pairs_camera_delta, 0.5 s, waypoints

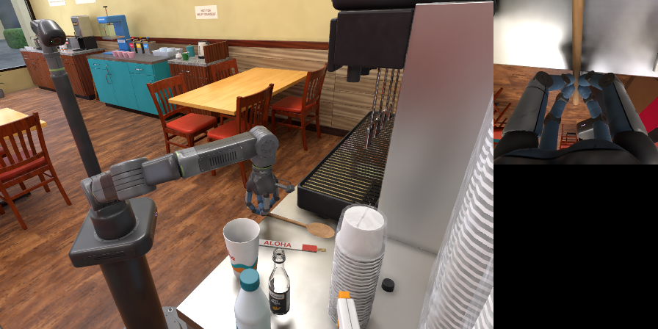R 51 149 989, 2 86 51, -97 15 -21, 10, tips 0 -13 145, 13 3 144, 3 13 145, -11 -3 144. Camera 633, -6 -87 -49

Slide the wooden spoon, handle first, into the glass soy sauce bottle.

position x=-42 y=-9 z=+23 rotation rx=+0.2 ry=-0.2 rz=+0.2 grip=-10 thumb thumb_x=+0 thumb_y=+10 thumb_z=-6 index index_x=-12 index_y=-12 index_z=-7 middle middle_x=-9 middle_y=-14 middle_z=-8 ring ring_x=+11 ring_y=+11 ring_z=-7
